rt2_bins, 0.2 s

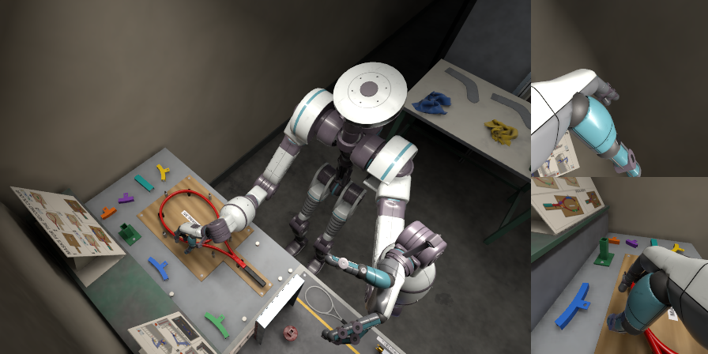R 726 -321 112, 48 -9 -87, -5 -100 8, 29, tips 21 24 153, 22 92 155, 8 54 93. L 714 323 905, 69 -71 16, -71 -63 31, 119, tips 21 14 152, 30 -130 154, 6 -130 154. Base. Camera 961 322 1596, -44 -35 -83, -68 73 5

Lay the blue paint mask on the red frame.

0 147 120 119 135 132 130 203 128 127 128 127 127 128 128 128 128 128 128 128 128 128 128 0 128 128 128 128 128 128 128 128 128 128 128 128
